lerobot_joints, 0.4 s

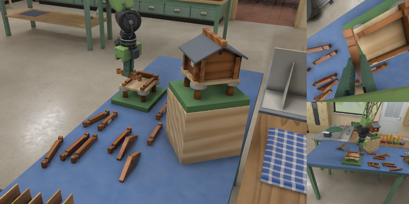R joints -14 47 113 0 20 54, 776 172 139, 0 0 -100, 65 76 0, 13. Torso joints 782. Base. Camera 808 -998 676, 5 87 -49, 100 -5 2
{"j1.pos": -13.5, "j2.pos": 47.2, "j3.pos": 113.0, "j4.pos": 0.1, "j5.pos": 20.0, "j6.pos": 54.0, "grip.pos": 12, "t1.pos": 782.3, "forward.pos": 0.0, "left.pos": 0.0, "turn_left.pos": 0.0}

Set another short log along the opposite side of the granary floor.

{"j1.pos": -14.5, "j2.pos": 48.5, "j3.pos": 109.5, "j4.pos": 0.1, "j5.pos": 22.2, "j6.pos": 42.3, "grip.pos": 0, "t1.pos": 782.4, "forward.pos": 0.0, "left.pos": 0.0, "turn_left.pos": 0.0}
